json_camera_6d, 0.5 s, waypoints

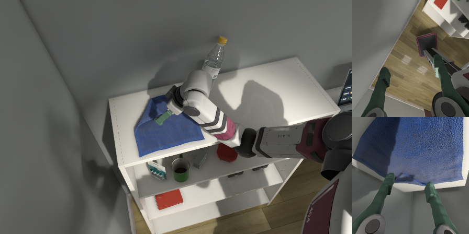R -32 -18 874, -44 32 84, -50 68 -53, 72. L -5 354 344, 4 60 80, 43 -74 53, 100. Camera 1802, -4 -60 -80
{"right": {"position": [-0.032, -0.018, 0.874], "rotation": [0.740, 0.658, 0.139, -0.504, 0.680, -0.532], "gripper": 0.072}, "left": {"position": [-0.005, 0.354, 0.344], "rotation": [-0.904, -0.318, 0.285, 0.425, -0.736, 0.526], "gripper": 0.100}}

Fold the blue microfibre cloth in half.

{"right": {"position": [-0.053, -0.035, 0.888], "rotation": [0.573, 0.812, -0.114, -0.760, 0.474, -0.446], "gripper": 0.047}, "left": {"position": [-0.005, 0.354, 0.344], "rotation": [-0.904, -0.318, 0.286, 0.425, -0.737, 0.526], "gripper": 0.100}}
